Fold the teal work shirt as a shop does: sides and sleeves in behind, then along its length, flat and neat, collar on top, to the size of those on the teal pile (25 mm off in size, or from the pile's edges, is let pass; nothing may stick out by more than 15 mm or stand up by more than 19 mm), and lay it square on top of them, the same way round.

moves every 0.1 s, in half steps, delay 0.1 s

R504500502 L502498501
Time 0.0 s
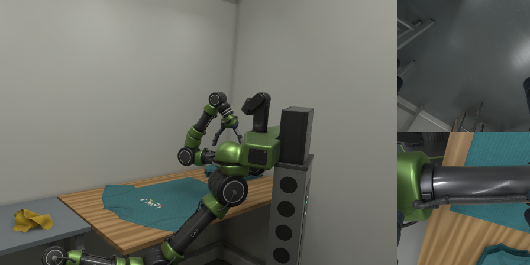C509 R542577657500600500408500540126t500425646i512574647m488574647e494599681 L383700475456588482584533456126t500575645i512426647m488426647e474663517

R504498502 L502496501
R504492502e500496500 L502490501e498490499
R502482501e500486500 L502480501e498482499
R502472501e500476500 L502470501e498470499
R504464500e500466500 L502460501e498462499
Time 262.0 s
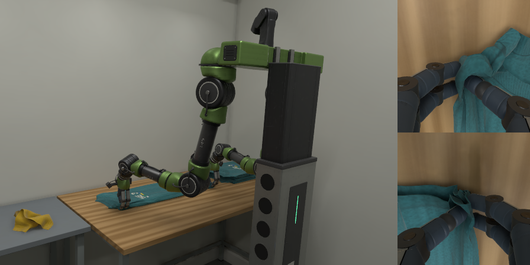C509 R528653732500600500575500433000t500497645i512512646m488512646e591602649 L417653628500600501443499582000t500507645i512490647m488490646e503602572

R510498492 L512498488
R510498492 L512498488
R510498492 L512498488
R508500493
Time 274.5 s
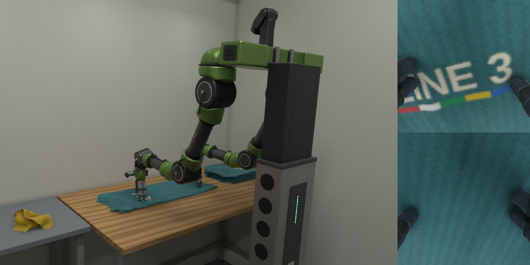C509 R496655734500600500588500453100t500441646i512558647m488558647e573596664 L429654673500600500462500592099t500559646i512442647m488442647e493596591

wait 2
R501504498 L501502498
R500504500i500501500 L500502500
R499504502 L498502504
R497504503m500501500 L496502505
R495504506 L495500506
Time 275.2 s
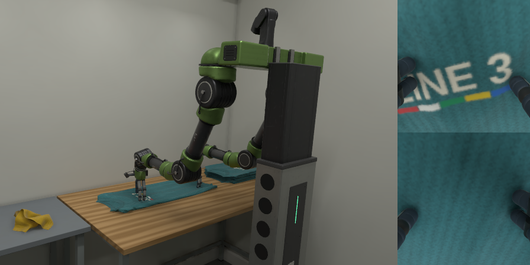C509 R495655734500600500588500453101t500441646i512559647m488559647e572595665 L429654673500600500462500592100t500559646i512441647m488441647e493595592

R494502508i500499500m500499500 L492500507i500501500m500501500
R493502510t500500499 L491500509
R493502510 L491500511i500502500
R494502508i500497500m500497500 L491500509m500502500
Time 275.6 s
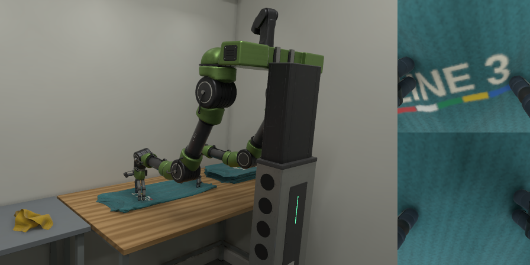C509 R494655735500600500588500453101t500441645i512560646m488560646e571594666 L428655674500600500461500592101t500559646i512441646m488441646e491594593

R494502508 L492500507i500503500
R496502505t500499500 L495500506
R497502503m500497500 L496500505m500502500
Ri500497501
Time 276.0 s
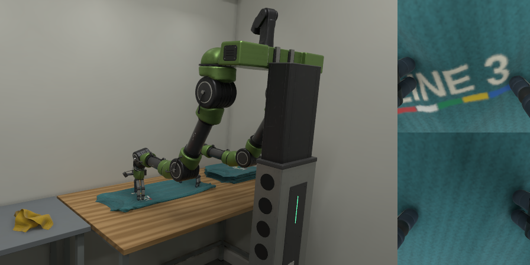C509 R493655736500600500588500453100t500441645i512559646m488559646e570594667 L427655676500600500461500592100t500559646i512442646m488441646e490594595

Rm500497501
Rt500499501 Lm500502501
hold
Li500502501m500503501
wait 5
Ri500497501
hold
hold
Rt500500499
hold
hold
Li500503501
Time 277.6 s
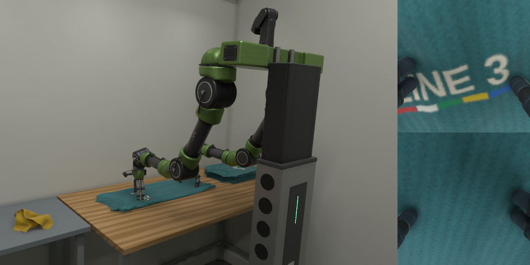C509 R493655736501600500588499453100t500441645i512558647m488558646e570594667 L426654676500600500461500592099t500559646i512442647m488443646e490593595

hold
Lm500503500
hold
Rt500500501
Li500502500
Rm500498501
hold
Lm500501501
Rm500497501
Ri500497500
hold
Li500502500m500501500
Rt500501500i500496500m500498500 Lt500499500i500503500
R502500501t500509500i500490500m500491500 L500498500t500490500i500510500m500509500
R502496501t500511500i500488500m500489500 L500496500t500488500i500512500m500511500
R502488501t500511500i500488500m500489500 L500490500t500488500i500512500m500512500
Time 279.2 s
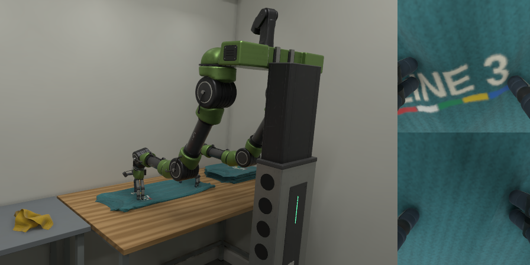C509 R493655737500600500588500453088t500447646i512551646m488553647e570594667 L426654676500600500461500592087t500552646i512448646m488448647e490593595

R501480498t500509500i500494500m500490500 L501484498t500498500i500503500m500502500
R501470498t500504500i500495500m500496500 L501478498t500484499i500513500m500513500
R502462496500498500500t500501500i500499500m500499500 L502474496t500471495i500523498m500522498
R501458494500494500500t500514498i500488499m500490499 L503470499t500466492i500527496m500527496
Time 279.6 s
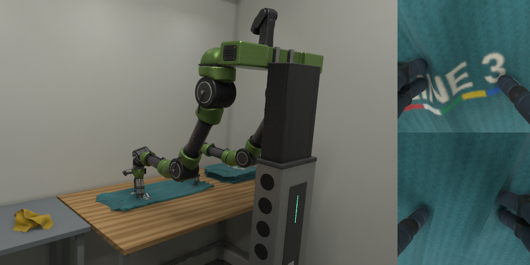C509 R493651737500600500588500453074t500454646i512544646m488545647e570594667 L426652676500600500461500592056t500535645i512462646m488461647e490594594

R500460487500486500500t500501500i500499500m500499500 L503466499500502500500t500474492i500524495m500523495
R498460475500480500500t500499500m500499500 L503466503500508500500t500516503i500491501m500492501
R496462461500474500500t500495500 L503464508500516500500t500529506i500479503m500480503
R494470460500478500500t500498500 L504472511500518500500
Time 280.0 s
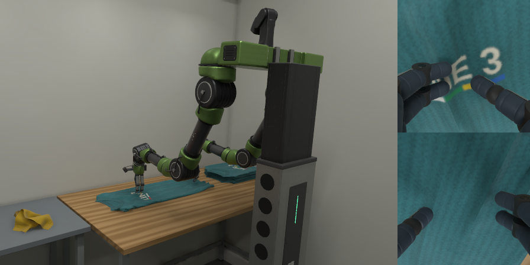C509 R493645734500600500592500461069t500456645i512542646m488543647e571594666 L427647676500600500464500593044t500530644i512469646m488468646e490594595

R496482470
R499492484500492500500
hold
R501498498
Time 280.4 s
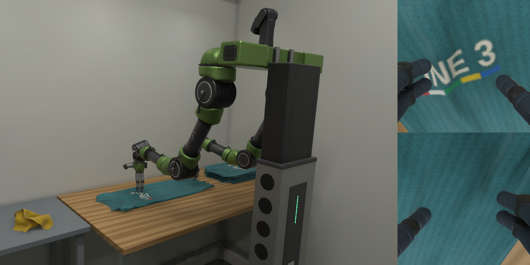C509 R492643730500600500594500467070t500456645i512543646m488543647e571595665 L427645677500600500470500595069t500544645i512458646m488458647e489593596

hold
R501498498
L502498496 B500500499
R498498495 L499498493 B500500498
R494498493500498500500 L499498488500498500500 B501501496
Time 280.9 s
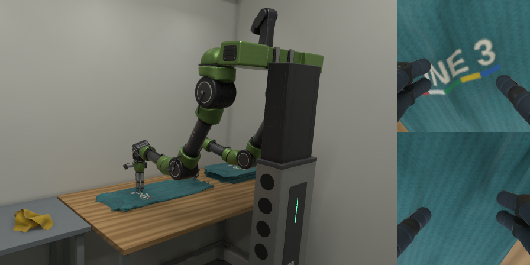C509 R492643730500600500594500467070t500456645i512543646m488543647e571595665 L427645678500600500470500595069t500544645i512458646m488457647e490593596

R491498491 L496498485500496500500 B501502494
R487500490500496500500 L493498481 B501502492
R482500487500494500500 L491500476500494500500 B501502491
R479498484 L489498471500494500500 B501502489
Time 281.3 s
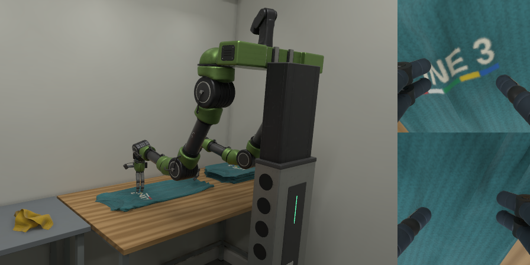C509 R492643730500600500594500467070t500456645i512543646m488543647e571595665 L427645678500600500470500596069t500544645i512458646m488457647e489594596

R478498481500494500500 L489498466500494500500 B502503487
R474498479500492500500 L488498464500494500500 B502503486
R471500478500492500500 L486500458500492500500 B502503484
R467500476500490500500 L483500455500490500500 B502503483
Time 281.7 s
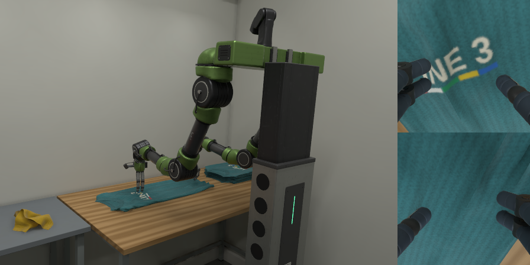C509 R493643731501600500594499467070t500456645i512543646m488543647e571594664 L427645679500600500471500596069t500544645i512458646m488457647e489595596

R464498473500490500500 L483498451500490500500 B502504482
R463498470500490500500 L484498449500490500500 B502505481
R459498468500490500500 L481498445500488500500 B503505479
R458498468500488500500 L480498443500488500500 B503504478
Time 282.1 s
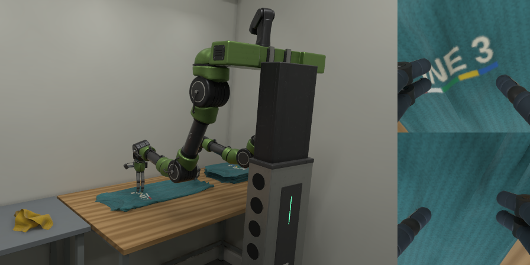C509 R493643731501600500594499466070t500456645i512543646m488543647e571593664 L427645679500600500471500596069t500544645i512457646m488457647e488597596

R455498469499488502500 L479500440500488500500 B503504477
R456500467499488502500 L479500440499488502500 B503505477
R454498466501486503500 L478498437499488502500 B503506476
R451498462502486501500 L477498435500486500500 B503505476
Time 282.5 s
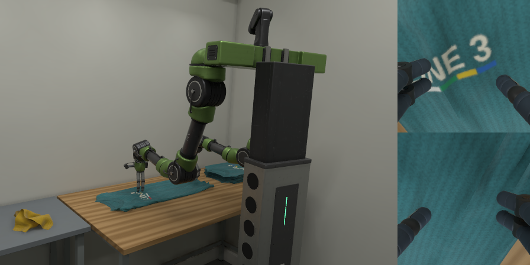C509 R493643731500600500594500466070t500456645i512543646m488543647e570592663 L428645679500600500471500596069t500544645i512457646m488457647e488598596

R449498462500486500500 L476498432500486500500 B503505475
R449498462500486500500 L476498432500486500500 B503505475
R450498464500486500500 L476498432500486500500 B503506475
R450498464500486500500 L476498432500486500500 B503506475
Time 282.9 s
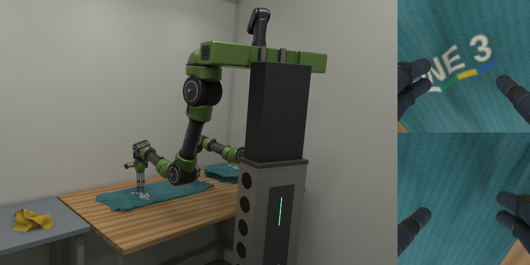C509 R493643731501600500594500466070t500456645i512543646m488543647e570591662 L428645679500600501471500596069t500544645i512457646m488457647e488600596

R449498463500486500500 L476498432500486500500 B504505475
R449498462500486500500 L476500432500486500500 B504505475
R451500462499486502500 L477498435499486502500 B503505475
R454498466499488502500 L477500435497488501500 B503505476
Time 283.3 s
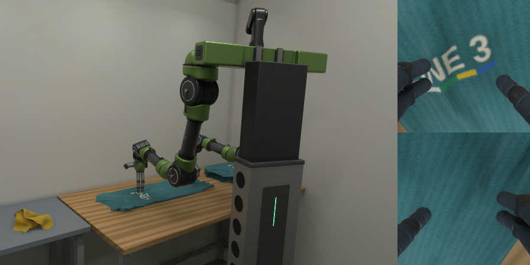C509 R493643731501600500594499466070t500456645i512543646m488543647e569589662 L427645679500600501471499596069t500544645i512457646m488457647e488601597

R455498464499488502500 L479498435497488501500 B503505477
R456498467500488500500 L480498438500488500500 B503505478
R456498467500488500500 L478498442500488500500 B502505478
R458498468500488500500 L479498444500488500500 B502504479
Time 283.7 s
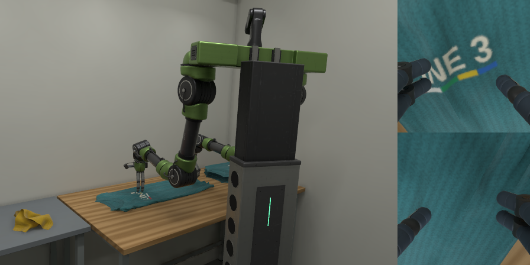C509 R493644731501600500594499466070t500456645i512543646m488543647e568588661 L427645679500600500471500596069t500544645i512457646m488457647e489602598

R460498471500488500500 L481498445500488500500 B503504480
R462498472502490501500 L484498449500490500500 B503504482
R465498475500490500500 L484498453499490502500 B502504483
R468498474500492500500 L485500456499492502500 B502503485
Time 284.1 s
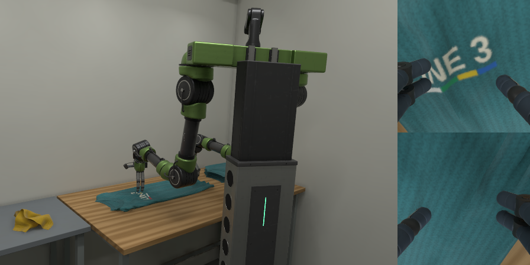C509 R493644731501600500594499467070t500456645i512543646m488543647e567586660 L427645679500600501471500596069t500544645i512457646m488457647e490603598

R473496477499492502500 L486498458499492502500 B502503486
R477498478499492502500 L489496462500492500500 B502503487
R480500482 L491498467 B501503489
R481498485500494500500 L493498473500494500500 B501502491
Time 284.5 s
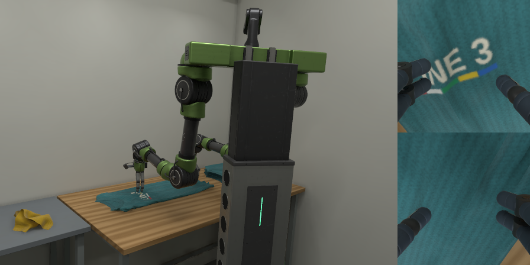C509 R492643731500600500594500467070t500456645i512543646m488543647e567586660 L427645678500600500470500596069t500544645i512457646m488457647e490603599

R483498488 L493498477 B501501492
R487498490502496501500 L495498482500496500500 B501501494
R493498492 L498498486 B500501496
hold
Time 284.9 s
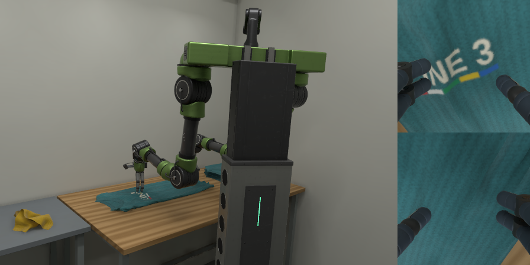C509 R492643731500600500594500467070t500456645i512543646m488543647e566585660 L427645678500600500470500595069t500544645i512457646m488457647e491603599

hold
R502498496 L502498496
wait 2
R500498496500498500500 L504496502500502500500
R500496491500496500500 L505496504500504500500
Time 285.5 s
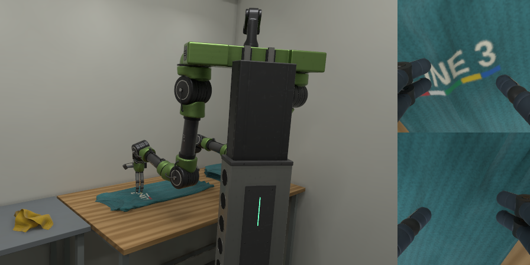C509 R492643730500600501595500467070t500456645i512543646m488543647e566585659 L427645677500600500470500595069t500544645i512457646m488457647e491603599

R496494485500492500500 L505494509500508500500
R494492480500488500500 L507492514500512500500
R491492472500484500500 L509490519500516500500
R487490466500480500500 L509486524500520500500
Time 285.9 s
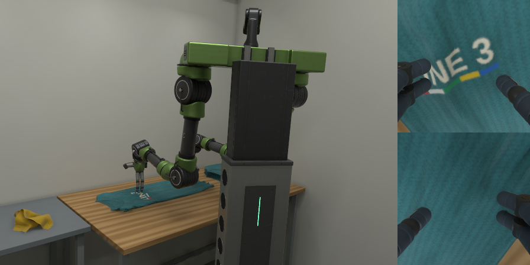C509 R491643728500600501596500472070t500456645i512543646m488543647e566586659 L427644679501600500474500597069t500544645i512457646m488457647e490603600

R485490460500476500500 L511486529500524500500
R481488454500472500500 L513486534500528500500
R480490447499468502500 L513486539499532502500
R480492443497466501500 L515488544500534500500
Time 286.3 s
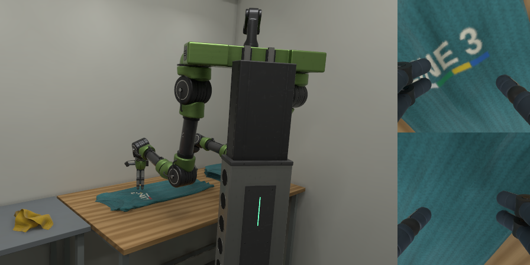C509 R487641721500600501599500486070t500456645i512543646m488543647e566587656 L429642684500600500489500599069t500544645i512457646m488457647e487603603

R479494440497464501500 L515490544500536500500
R477496439498464499500 L516492547502538501500
R478498437500462500500 L516496547502540501500
R478498437500462500500 L515498549502542501500
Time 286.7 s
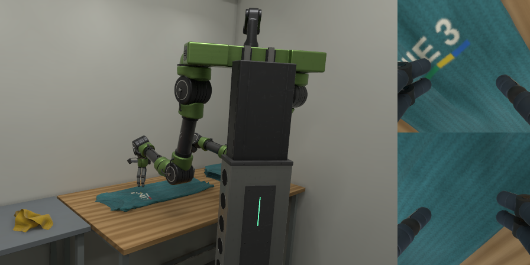C509 R484641713500600500600500503070t500456645i512543646m488543647e565587654 L431641691500600500506500600069t500544645i512457646m488457647e483601608

R477500435500462500500 L517498549500542500500
R479500435500462500500 L517500549500542500500
R479500435499462502500 L517500549500542500500
R479502435499462502500 L517500549500542500500
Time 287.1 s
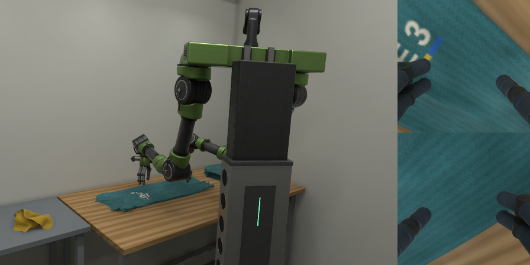C509 R480641703500600500597500523070t500456645i512543646m488543647e564588651 L433642698500600500528500596069t500544645i512457646m488457647e480600615

R479502435500462500500 L517500549500542500500
R479504435500462500500 L518500548501542498500
R481504436498462499500 L515502544501542498500
R482504439498462499500 L514502542501540498500
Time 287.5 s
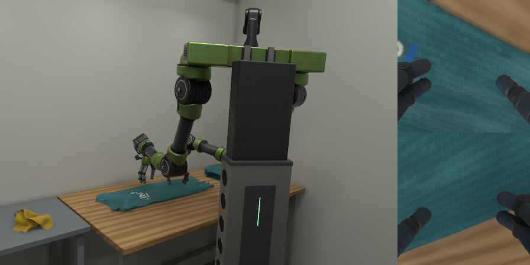C509 R477642694500600500590500543070t500456645i512543646m488543647e562588649 L435642706500600500549500587069t500544645i512457646m488457647e476597622

R484506444500466500500 L513506539502538501500
R484508449500468500500 L513508534502532501500
R487514457499474502500 L509512528500526500500
R489518462500478500500 L509516524500522500500
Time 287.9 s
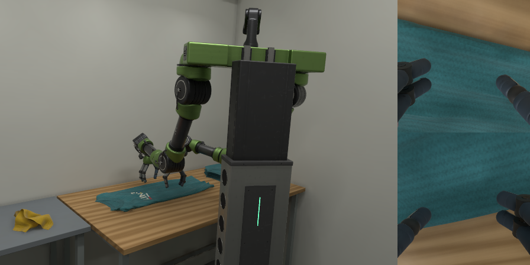C509 R474643685500600500581500559070t500456645i512543646m488543647e560588647 L437643712500600500565500576069t500544645i512457646m488457647e473594627

R492520470500484500500 L507518519500518500500
R494520475500488500500 L507518514500514500500
R496518480499490502500 L504516511500510500500
R498512486 L504512506
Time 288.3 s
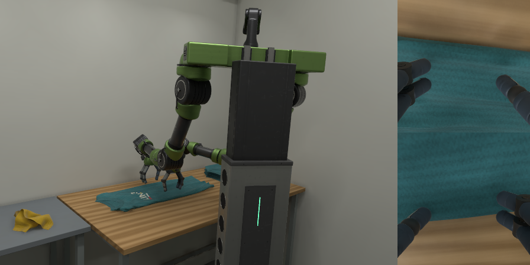C509 R472646681500600500575500566070t500456645i512543646m488543647e558587646 L438646715500600500572500569069t500544645i512457646m488457647e472592631

R500508491 L503506503502504501500
R501502494500498500500
R502500496
L503498499500500500500
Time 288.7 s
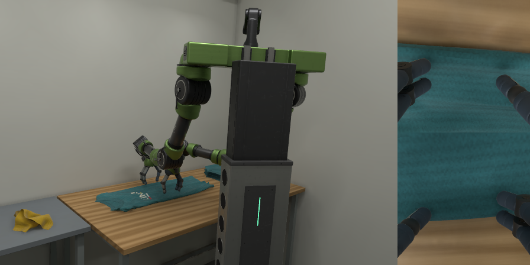C509 R471648680500600500574500567070t500456645i512543646m488543647e558587646 L438648716500600500574500568069t500544645i512457646m488457647e472592631

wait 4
R504498500
L503496499
hold
hold
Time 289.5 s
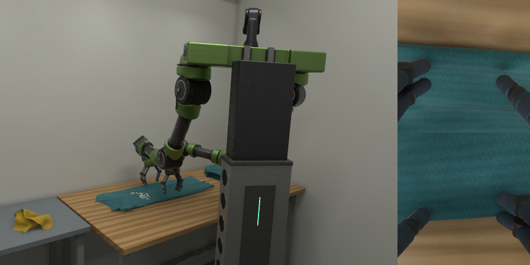C509 R472648680500600500574500568070t500456645i512543646m488543647e558587646 L438648716500600500574500568069t500544645i512457646m488457647e472592631

hold
R503500499 L503500499
R503504499 L503502499
R503508499 L503508499
R503512499 L503512497
R503516499 L503518497
